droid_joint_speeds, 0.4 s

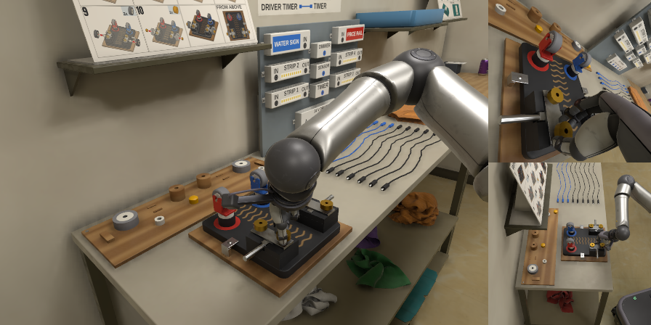R joints 129 52 55 130 -97 -103 138, 401 -203 78, -1 -1 -100, 35 -94 1, 17, tips 11 23 104, 20 52 105, 5 55 105, -9 36 47. Torso joints 702. Base. Camera 247 249 426, 40 -82 -40, -91 -42 -5

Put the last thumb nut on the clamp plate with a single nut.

[0.10, 0.08, -0.08, 0.11, -0.09, 0.10, -0.17, 0.76, -0.007, -0.031, 0.007, 0.002, 0.014, 0.003, 0.002, 0.022, 0.005, 0.000, 0.000, 0.000, 0.002, 0.000, 0.000, 0.000]
